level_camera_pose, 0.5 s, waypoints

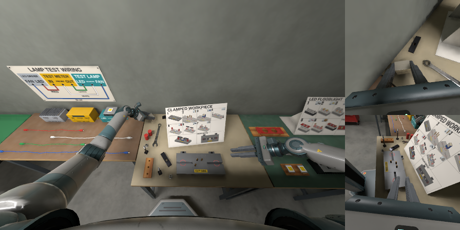R 343 627 274, -67 71 22, 31 0 95, 19. L -183 748 654, 54 71 45, 65 0 -76, 50. Base. Head 0 48. Camera 792, 0 75 67, 100 0 0
R586657318433571522531500595019 L454687413554571545565500424050 B500500500 E500500

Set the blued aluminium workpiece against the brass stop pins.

L456672404561571535550500413040
